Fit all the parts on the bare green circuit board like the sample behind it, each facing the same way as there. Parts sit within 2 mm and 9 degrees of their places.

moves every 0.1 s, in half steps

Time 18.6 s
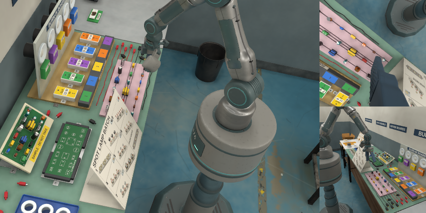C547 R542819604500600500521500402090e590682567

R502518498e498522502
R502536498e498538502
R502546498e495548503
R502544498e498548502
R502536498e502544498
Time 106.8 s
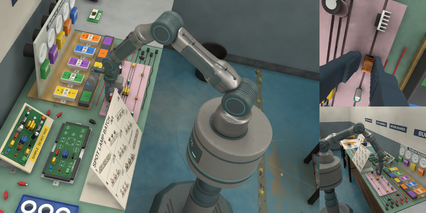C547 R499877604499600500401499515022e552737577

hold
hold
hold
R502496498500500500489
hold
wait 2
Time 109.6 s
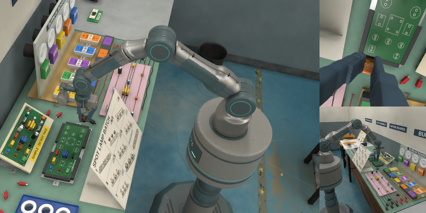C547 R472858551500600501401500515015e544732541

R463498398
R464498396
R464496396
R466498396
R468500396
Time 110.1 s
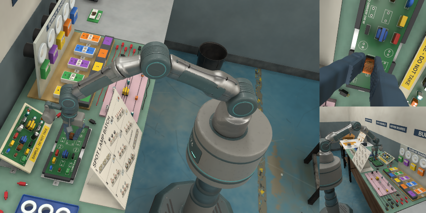C547 R462858524500600501401500515015e540740527

R471508399
R477518412
R484530434
R492530463
R498526488
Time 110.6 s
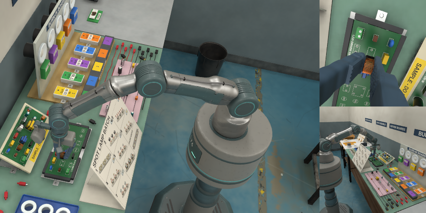C547 R455864502500600501401500515015e537752516

R500514500
hold
hold
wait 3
R504496501
hold
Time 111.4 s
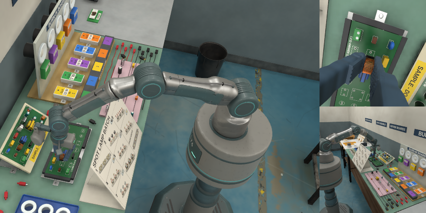C547 R455866502499600500401499515015e537753516

hold
R502498502
hold
R502500502500502500500
R502512500
R502526500500504500500
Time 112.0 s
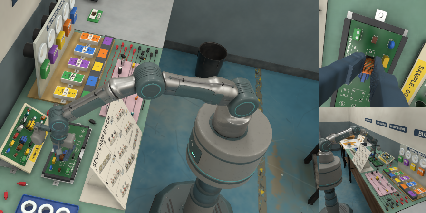C547 R455866502500600500401499516015e537754516

R502532500
R502526500
R502518500
R502512500
R502508500
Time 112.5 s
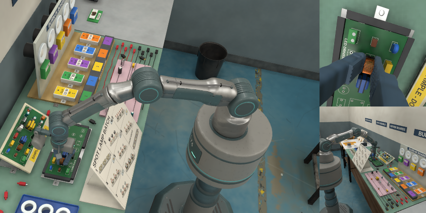C547 R455874502500600500402500517015e536759516

R502506502
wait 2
R504500499
hold
R504500499500500500510
R504500499500500500505
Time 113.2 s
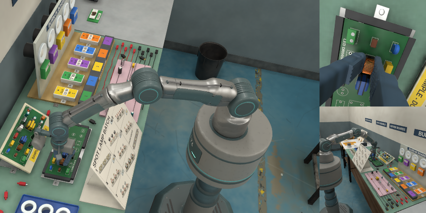C547 R455875502499600500402499517017e535760516

hold
hold
R502496502
hold
hold
hold
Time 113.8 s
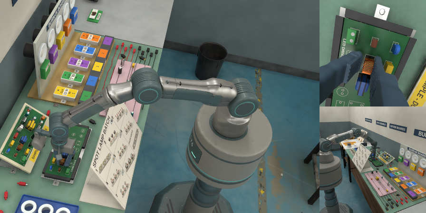C547 R455875502500600500402499517020e535760516

R500470500
R501442504
R508422523
R519424550
R528444580
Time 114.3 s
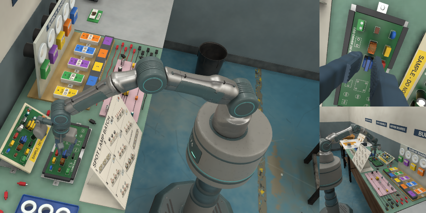C547 R457860509499600500402499517020e538748519

R535470602500500500504
R541490611
R541494611500500502500
R541496611
R541496611502500502500
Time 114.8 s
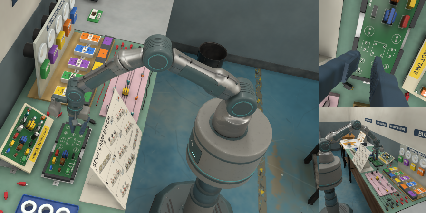C547 R467859537498600500401498517024e542735534

R543498608502498502500
R543498608503498504500
R542496609
R543496609
R543496607500500502500
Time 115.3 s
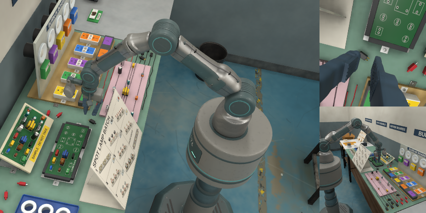C547 R477859566495600501401495516024e547728550

R545498606501500504500
R547498608
R545496608502500502500
R545496606502500502500
R547496606502500502500
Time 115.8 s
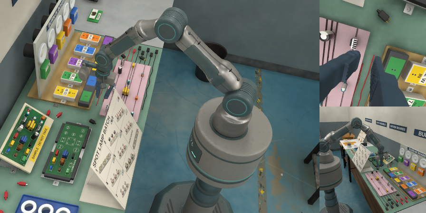C547 R489859594493600501402493516024e554726566

R549498606502500502500
R549498606503500504500
R549498604
R548496604502500502500
R549496606502500502500
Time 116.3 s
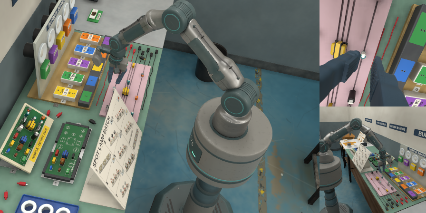C547 R501859622491600502402491516024e562726581

R549496606501500504500
R551496606
R552498603502500502500
R552498603502500502500
R550498604503500504500
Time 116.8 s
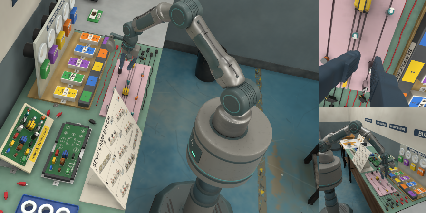C547 R512859647488599502402488515024e570730596

R552500603
R552504601
R548514590502500502500
R539528571
R524532541
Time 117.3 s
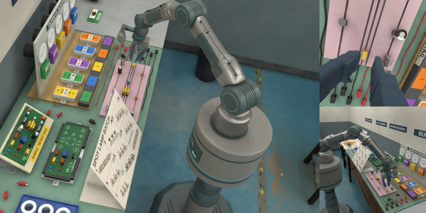C547 R525863673487599502402486515024e578740609

R508528515500500502500
R502516500
hold
R502496498502500500500
hold
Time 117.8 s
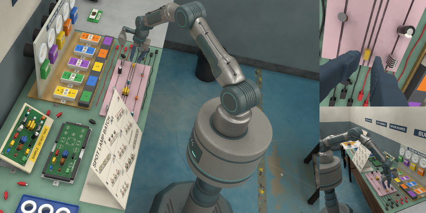C547 R526867674486599502402486515024e578743611

hold
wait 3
R501496496
hold
hold
hold
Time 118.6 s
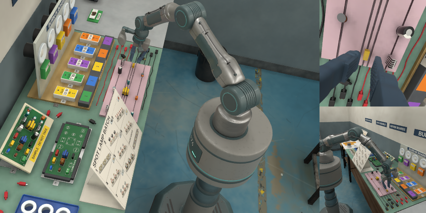C547 R525867673486599503402486515024e578743611

R504518499500500500494
R504540499
R504548497
R504538497
R506524497
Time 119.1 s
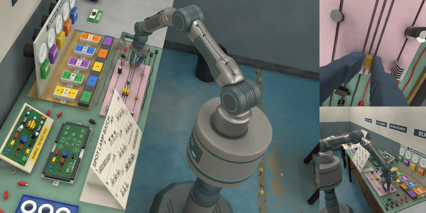C547 R526876673486599502402486515018e577749612

R506514497
R504504499
hold
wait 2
R504498497500500500490
hold
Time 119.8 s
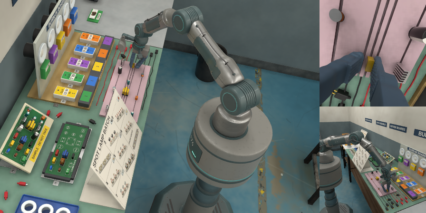C547 R526878673486599502402486515018e577751613

hold
R502496498
hold
hold
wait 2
R502472500
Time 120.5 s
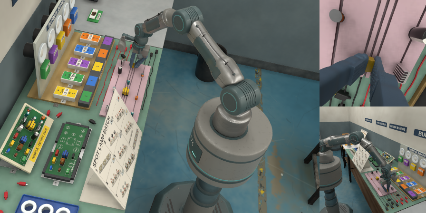C547 R526878673486599502402486515010e577751613

R502444498
R494418487
R485414470
R468430444
R454454422
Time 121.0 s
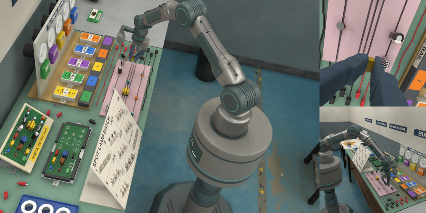C547 R523861668486599503402486515010e577737607

R446478407
R445488403
R449496400
R449496402
R451498400
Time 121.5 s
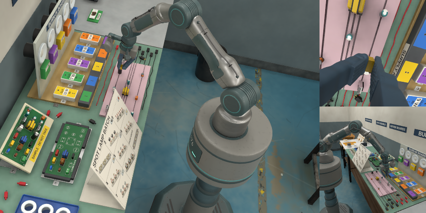C547 R508858643487599503402486515010e568729593

R451496400
R453496398
R454496398
R456496397
R458496397
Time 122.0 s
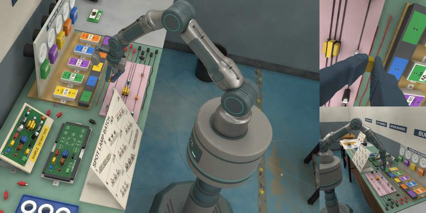C547 R495858617487599503402486515010e561726579

R458496397
R462498394
R462498394
R464498394
R466496394
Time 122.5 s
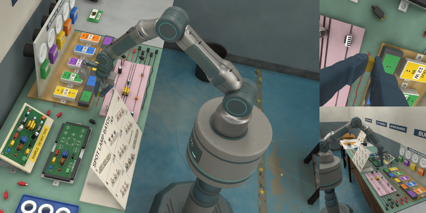C547 R485858593486599503402486515010e554724564

R468496394
R470496391
R470498391
R472498391
R474496391
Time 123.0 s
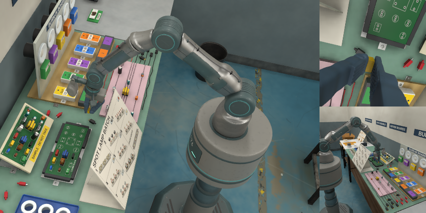C547 R475858562487599503402486515010e549725548

R476496390
R478496390
R480498390
R480496390
R482498390
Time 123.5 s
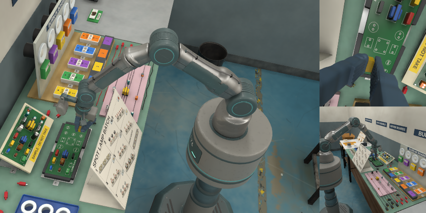C547 R469858536486599503402486515010e547727532

R484498389
R486502389
R488504393
R492518406
R493528428
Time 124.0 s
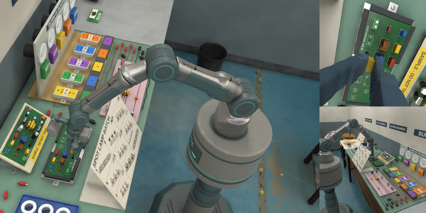C547 R465860506486599503402486515010e545733517

R498532460
R500526486
R502514498
hold
R502498502
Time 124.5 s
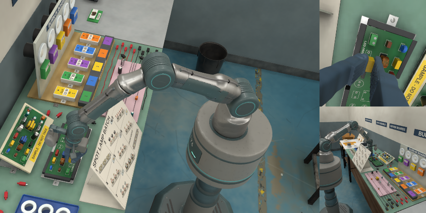C547 R464866500486599503402486515010e543738514

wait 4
R502498502
hold
hold
hold
R500512502
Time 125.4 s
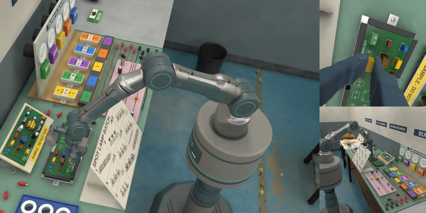C547 R464866501486599502402486515010e543738514

R500528502
R500534502
R500526500
R502516500
R502512500
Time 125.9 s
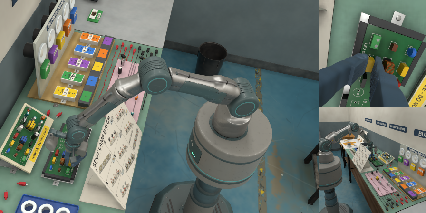C547 R464873501486599502402486515010e541744514

R502508500
R502508502
hold
hold
hold
R502498500500502500504
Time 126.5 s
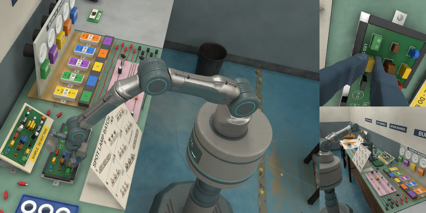C547 R464875501486599502402486515010e540745514

hold
hold
hold
hold
hold
R502470500
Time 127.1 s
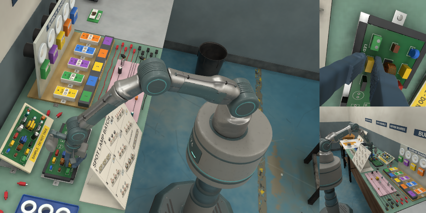C547 R464875501486599503402486516014e540745513

R501442504500498500500
R502422526500492500500
R504424554500482500500
R505444584500464498500
R508468604500446498514
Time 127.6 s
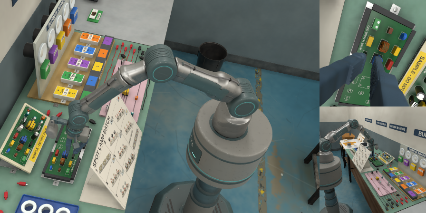C547 R464860511486599501401486502014e545733520

R510486616500432496500
R511492618500424496500
R513496616501422496500
R514498615503422497500
R517496614504420497500
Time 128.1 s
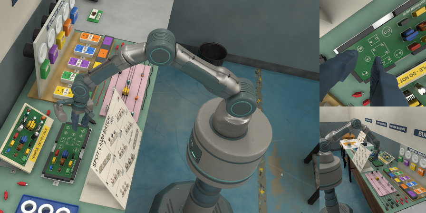C547 R467858541491599493420489441028e545731540

R520496614504420498500
R524498615504422499500
R525498614504422499500
R530498613504420498500
R536496612506420498500
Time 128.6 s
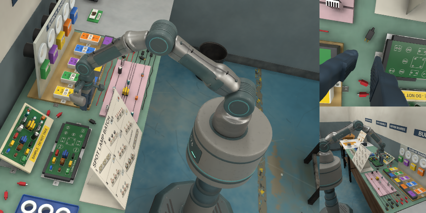C547 R472858571498600492478492403028e546734557

R544496609506422499500
R554496602506422500500
R568498593504422500500
R584498577504422501500
R600496541506422502500
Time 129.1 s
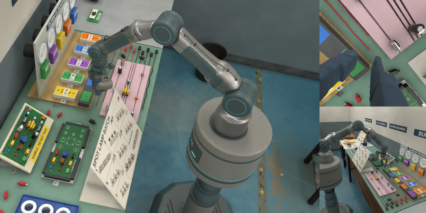C547 R488858597502600496546495412028e552731570

R610496502505422503500
R609500463503422502500
R598508442503422503500
R581518435503426500500
R563526441503436501500
